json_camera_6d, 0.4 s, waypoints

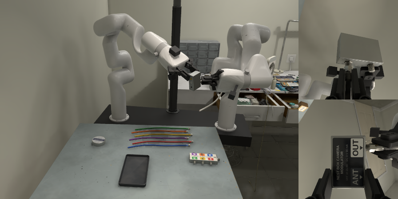R 166 -111 1034, 65 62 -44, 76 -44 49, 44. L 246 -82 1066, -99 2 -11, 7 -69 -72, 8. Camera 665, 0 -92 -38
{"right": {"position": [0.166, -0.111, 1.034], "rotation": [-0.113, 0.647, 0.754, 0.755, -0.437, 0.488], "gripper": 0.044}, "left": {"position": [0.246, -0.082, 1.066], "rotation": [0.093, 0.726, -0.681, 0.069, -0.687, -0.723], "gripper": 0.008}}

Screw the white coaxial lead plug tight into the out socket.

{"right": {"position": [0.167, -0.111, 1.035], "rotation": [-0.120, 0.645, 0.755, 0.753, -0.436, 0.492], "gripper": 0.034}, "left": {"position": [0.241, -0.093, 1.064], "rotation": [-0.063, 0.097, -0.993, -0.469, -0.882, -0.056], "gripper": 0.000}}
